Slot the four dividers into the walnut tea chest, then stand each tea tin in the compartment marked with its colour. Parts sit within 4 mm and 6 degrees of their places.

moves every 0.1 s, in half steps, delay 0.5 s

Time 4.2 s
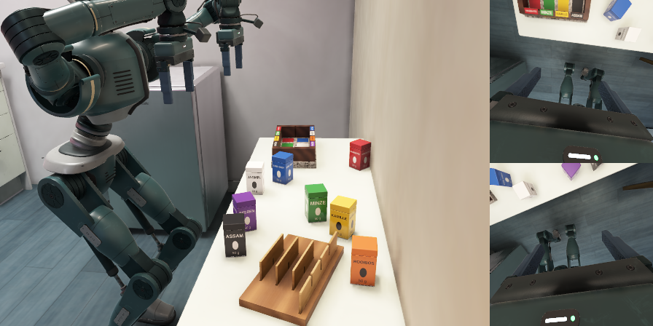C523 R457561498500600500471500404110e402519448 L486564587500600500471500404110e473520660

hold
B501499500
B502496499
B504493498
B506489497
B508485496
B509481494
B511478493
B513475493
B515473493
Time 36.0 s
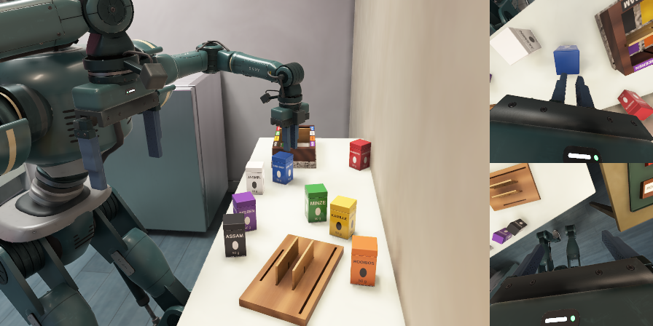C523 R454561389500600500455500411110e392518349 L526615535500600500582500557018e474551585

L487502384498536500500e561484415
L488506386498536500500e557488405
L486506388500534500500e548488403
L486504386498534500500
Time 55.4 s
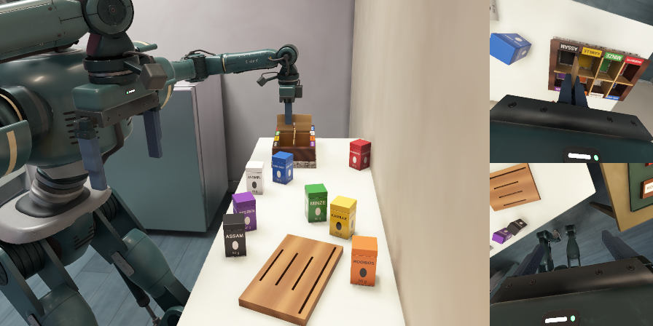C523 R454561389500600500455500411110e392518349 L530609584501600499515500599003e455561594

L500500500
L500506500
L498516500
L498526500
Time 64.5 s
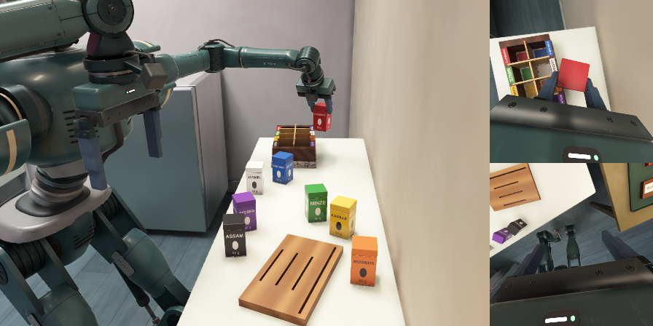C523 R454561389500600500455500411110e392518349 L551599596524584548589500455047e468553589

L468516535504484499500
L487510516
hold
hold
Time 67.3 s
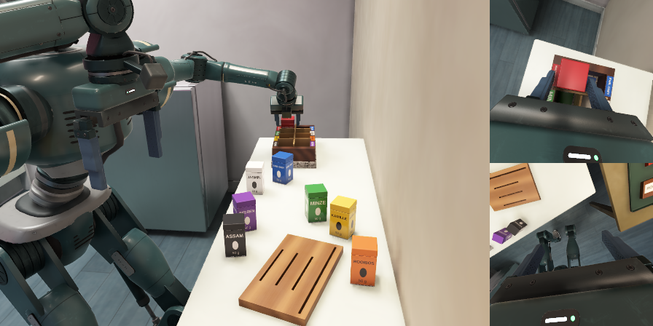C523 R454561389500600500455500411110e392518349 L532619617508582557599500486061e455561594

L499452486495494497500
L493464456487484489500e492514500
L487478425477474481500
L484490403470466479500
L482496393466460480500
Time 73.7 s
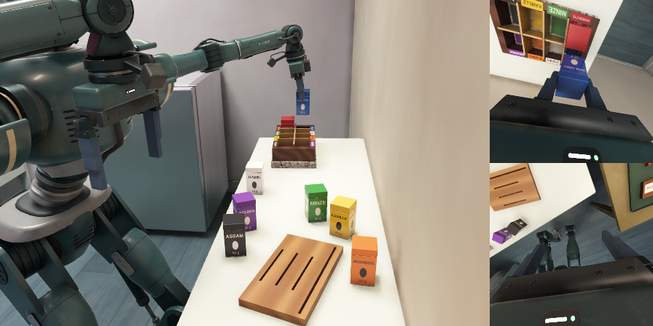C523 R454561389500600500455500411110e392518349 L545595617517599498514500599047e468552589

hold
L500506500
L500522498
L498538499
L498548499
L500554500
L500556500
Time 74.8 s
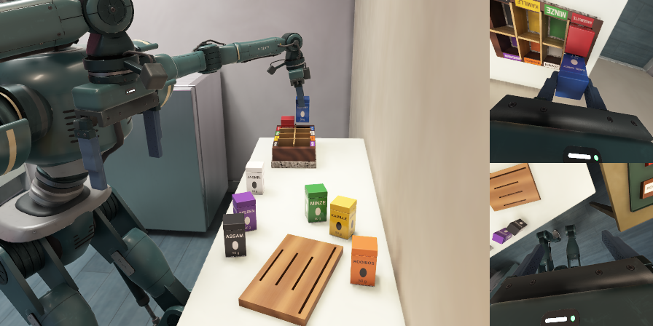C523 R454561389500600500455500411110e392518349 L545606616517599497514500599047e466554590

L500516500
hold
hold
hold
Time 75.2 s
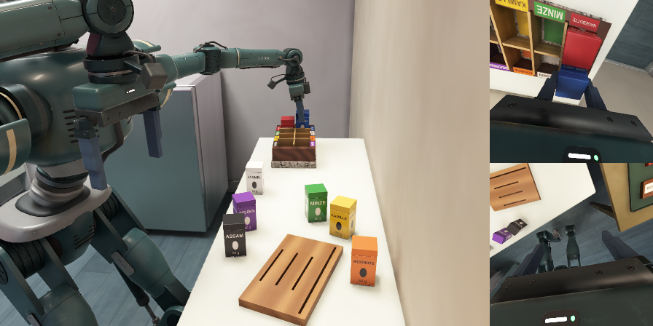C523 R454561389500600500455500411110e392518349 L545617616517599498514499599047e467554589

hold
L500500500500500500514
hold
hold
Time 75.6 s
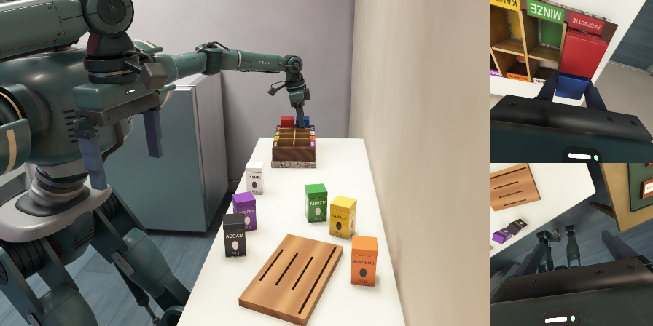C523 R454561389500600500455500411110e392518349 L545620616517599498514499599047e467554589

hold
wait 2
L500484500
L498468500500500500506
L496456491500504500500
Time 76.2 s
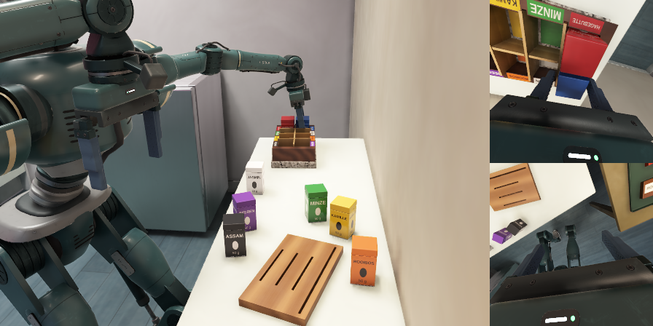C523 R454561389500600500455500411110e392518349 L545620616517599498514500599061e467554589

L491454480500510500500e478512510
L476466452503524503500e461524516
L461478425507538504500
L453488411507548504500
L450494405507552504500
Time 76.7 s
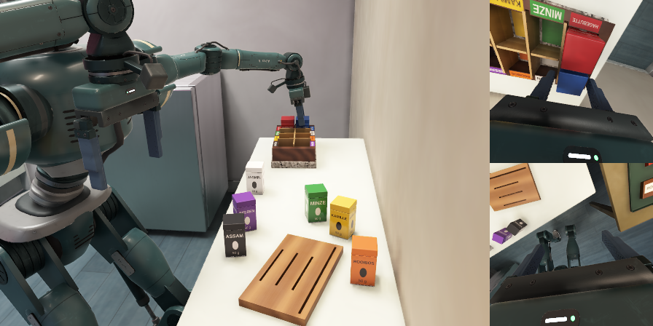C523 R454561389500600500455500411110e392518349 L545616616517599498514499599067e466554590

L449498402507552504500e461518510
L448500400506552507500e467518506
L446502400504552507500
L446504400504552507500
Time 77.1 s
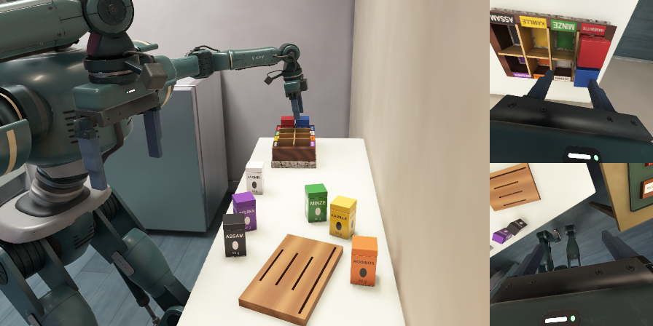C523 R454561389500600500455500411110e392518349 L539609604515599499535496593067e455559594

L448504400504552507500
L448506400504552507500e502500500
L446508400502554508500e508502498
L446510400502554508500e514494499
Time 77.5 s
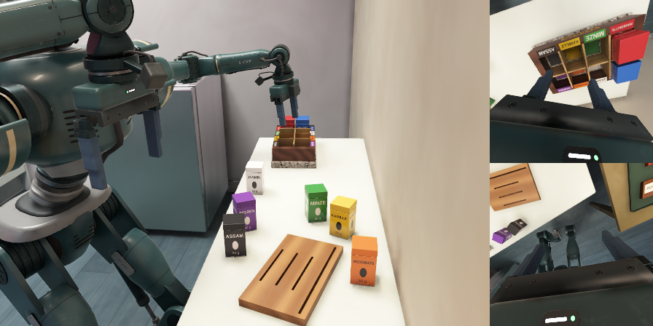C523 R454561389500600500455500411110e392518349 L527608580511599499572492569067e448562596

L446512400502552508500e526488496
L448514400501552506500e537486491
L451518405500550506500
L456520414500546506500
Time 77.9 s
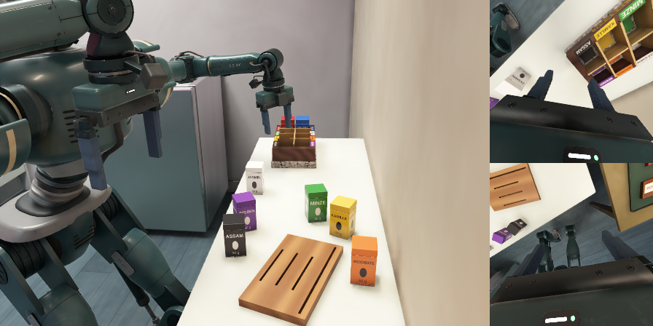C523 R454561389500600500455500411110e392518349 L517609561507600500591493541067e447562596

L466522436500532506500
L478520462499518504500
L492512484499508502500
hold
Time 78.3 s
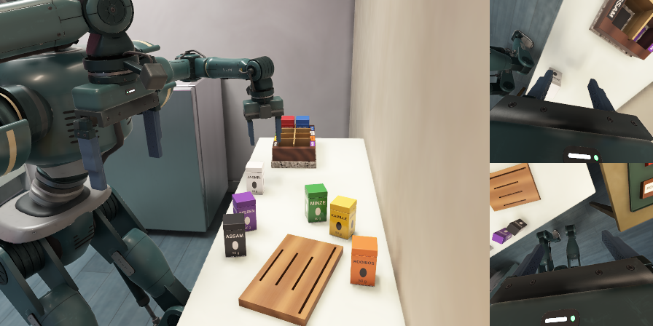C523 R454561389500600500455500411110e392518349 L506611540503600501600497502067e454559594

hold
L500500500
L500502500
L500510502
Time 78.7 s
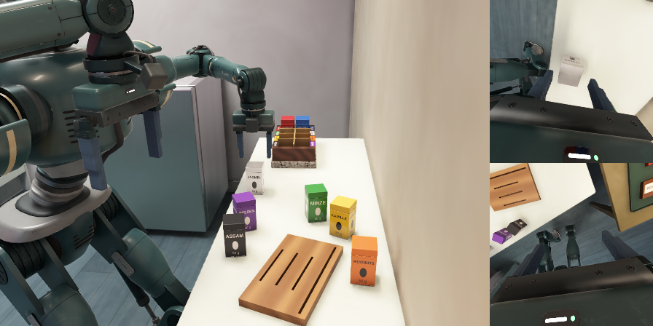C523 R454561389500600500455500411110e392518349 L500615528500600500598500481067e461556592

L500522502500498498500
L499534502
L498542500500498500500
L500536500
L500528500500500500475
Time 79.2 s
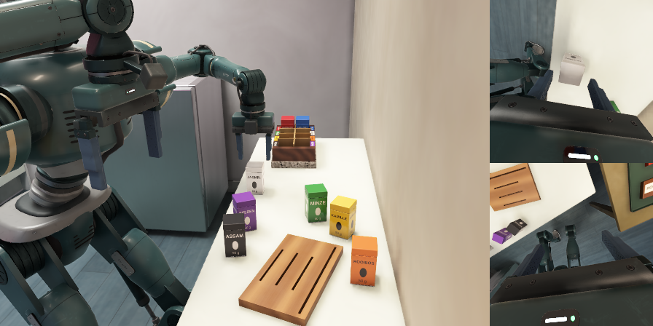C523 R454561389500600500455500411110e392518349 L500616528500600500598500481067e461556592

L500516500
hold
hold
hold
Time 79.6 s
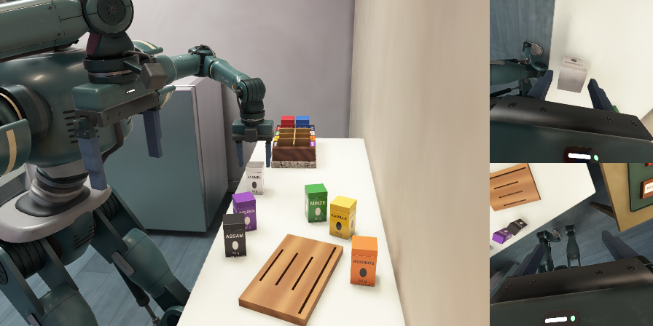C523 R454561389500600500455500411110e392518349 L499623528500600500598500482067e462555592

hold
hold
L500500500500500500493
L500500500500500500504
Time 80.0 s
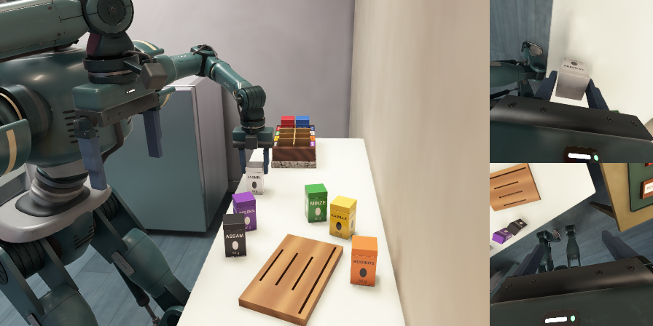C523 R454561389500600500455500411110e392518349 L500626528500600500598500482047e462555591

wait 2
L503484503
L507466511
L521448534e471514509
L536438561500498500500e458522515
L549440580
L553448590
L556454593
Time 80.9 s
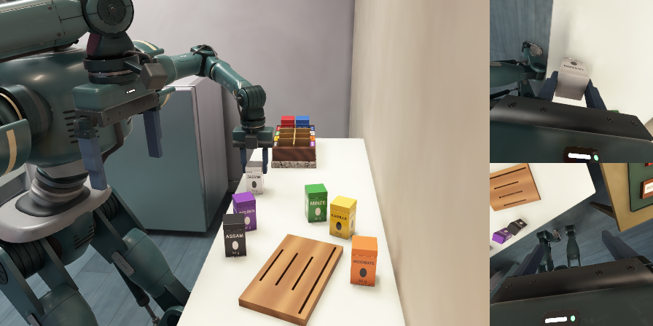C523 R454561389500600500455500411110e392518349 L500623529500600500598500482047e461556592

L556458593502498500500
L557462595e502502500
L559466597502498500500e512500497
L559468597e519492495
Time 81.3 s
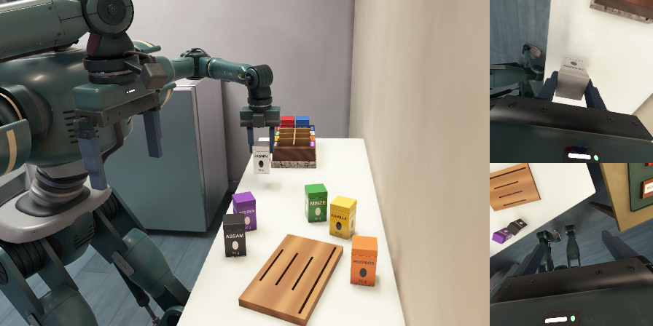C523 R454561389500600500455500411110e392518349 L510610545500600499599500483047e453559595

L559470597e529488491
L562474598502498500500e536486487
L562478598
L559484597
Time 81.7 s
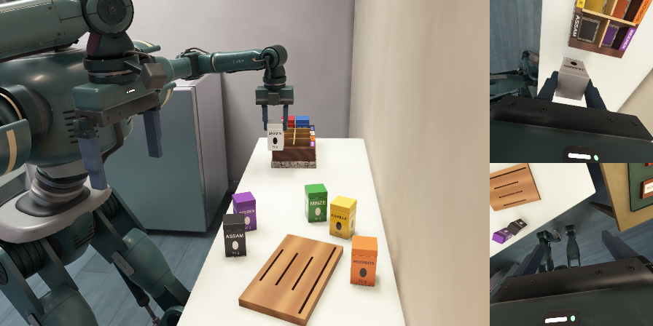C523 R454561389500600500455500411110e392518349 L520603563500600499599500484047e453559595

L555488589
L541500566
L527508541
L513508519
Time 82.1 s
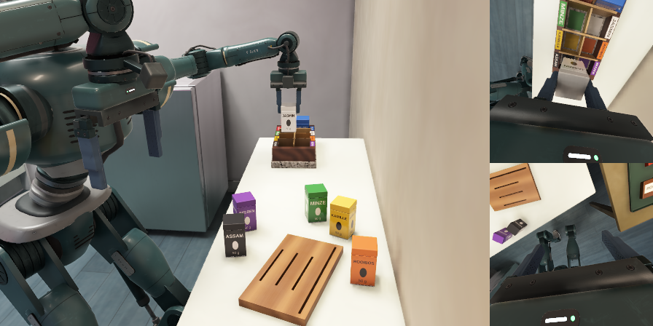C523 R454561389500600500455500411110e392518349 L533597585500600499599500485047e461556592

L505502505
hold
L500500500500498500500
L500500500
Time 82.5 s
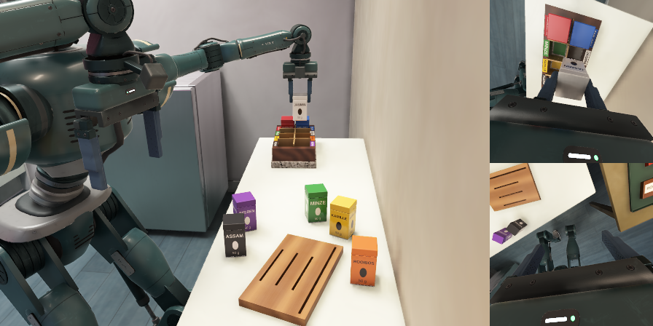C523 R454561389500600500455500411110e392518349 L543596602500600499599500485047e470551588

L500502500
L502514501
L503528503
L501542504
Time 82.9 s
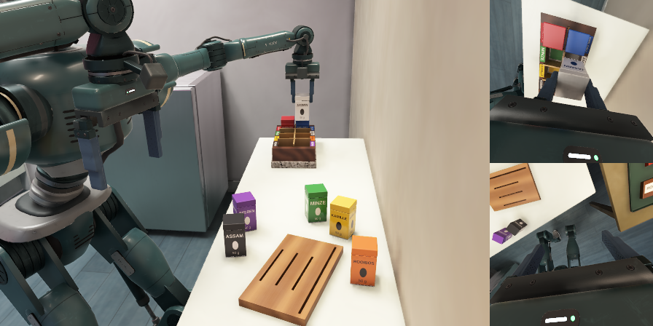C523 R454561389500600500455500411110e392518349 L544596603500600500599500486047e471551587

L500552502
L500556500
L500556500
L500554500
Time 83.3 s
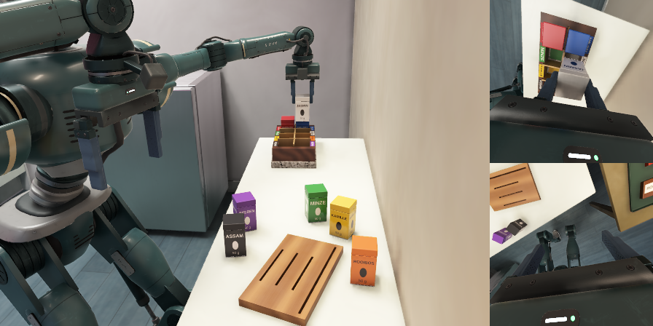C523 R454561389500600500455500411110e392518349 L544598603500600500599500486047e471551587

L500550500
L500538500
L500524500
hold
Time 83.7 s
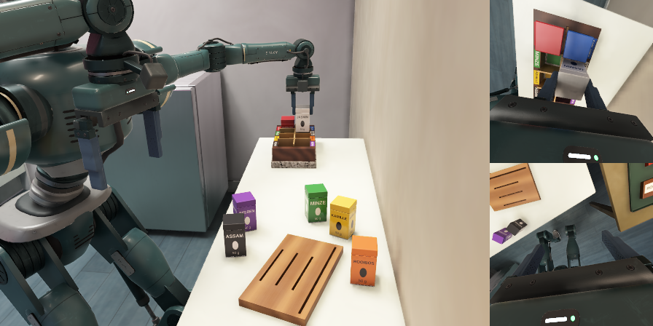C523 R454561389500600500455500411110e392518349 L544610604500600500599500486047e471552587

hold
hold
L498500500
L498500500500500500514
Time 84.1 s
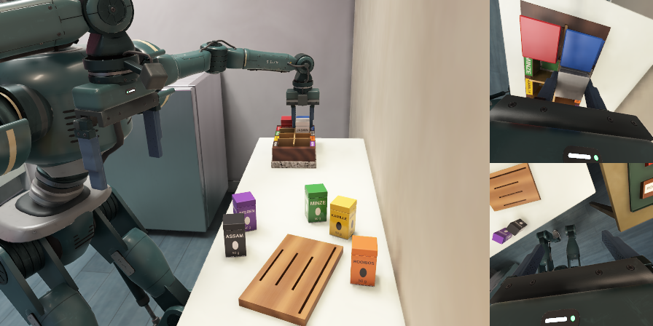C523 R454561389500600500455500411110e392518349 L544620604500600500599500486047e472553587

hold
hold
hold
hold
hold
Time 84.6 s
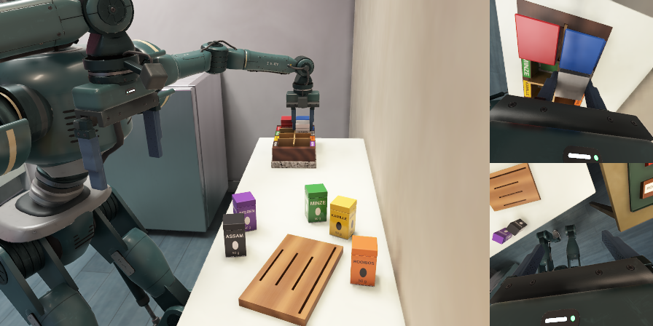C523 R454561389500600500455500411110e392518349 L544621603500600500599500486047e472553587

L500482500
L500466498500500500506
L497456486
L489458472500498500500
L475468440500494500500
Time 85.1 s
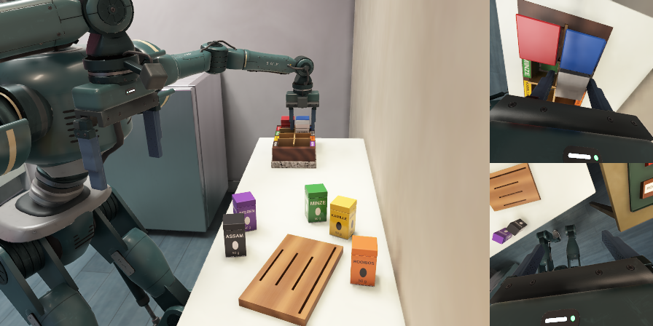C523 R454561389500600500455500411110e392518349 L544620604500600500599500486061e472553587

L461480411500492500500e454516522
L455488396500490500500e457518519
L454494392498488500500e468516512
L452496390499488502500e481512507
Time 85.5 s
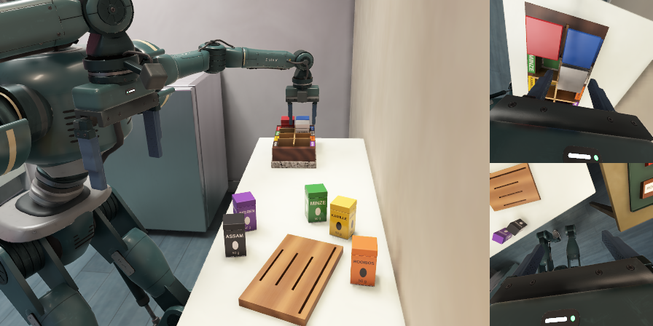C523 R454561389500600500455500411110e392518349 L543612601500600500599500487067e469553589

L451498388499490502500
L453500388498490500500
L453502388498490500500
L453502388498490500500
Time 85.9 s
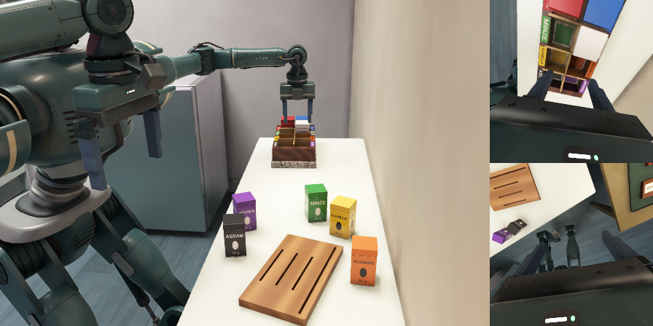C523 R454561389500600500455500411110e392518349 L534609580501600500600499494067e460556593

L451502388499490502500
L451504388499490502500
L453504388498490500500
L453504388498488500500
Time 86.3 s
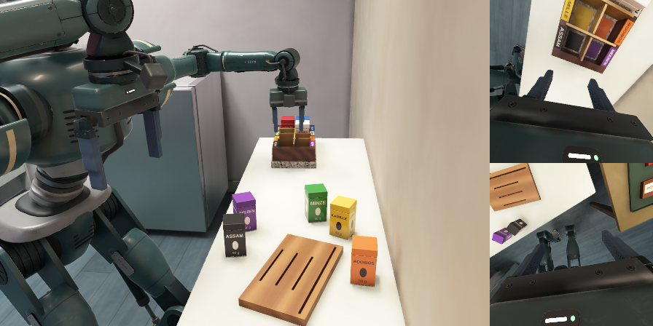C523 R454561389500600500455500411110e392518349 L524608555501600500600499502067e459556593

L452506390500488502500
L453506388500490500500
L453508388498490500500e577474437
L454508390498488500500e580470424
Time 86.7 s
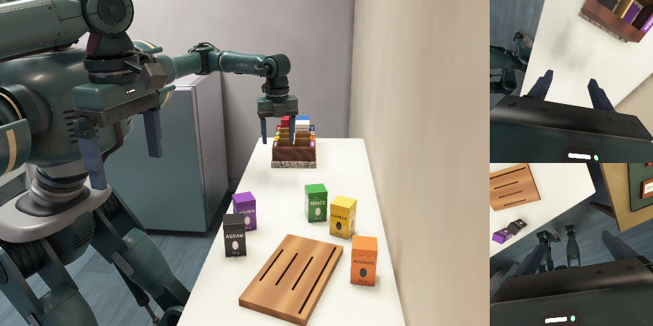C523 R454561389500600500455500411110e392518349 L514609531501600500600499509067e466553590

L454510390498488500500e580470408
L453514394498490500500e573480403
L457516402498490500500
L469518427
